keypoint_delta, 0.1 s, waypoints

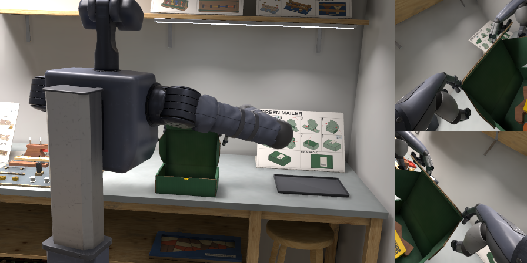R 114 449 1755, -16 92 36, -35 -39 85, 47, tips 15 15 124, 23 77 126, 6 78 125, -10 40 66, -22 39 59. L -139 449 1784, 22 92 32, -52 39 -76, 46, tips 15 -16 124, 24 -77 126, 6 -78 125, -10 -40 66, -21 -39 60. Base. Camera 1504, 1 23 97, 100 -3 0

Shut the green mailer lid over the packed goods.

R475501493498499503501502496t500501500i500500500m500500500r500500500l500500500 L527502487502497502497501496t500500500i500500500m500500500r500500501l500500500 B500500500
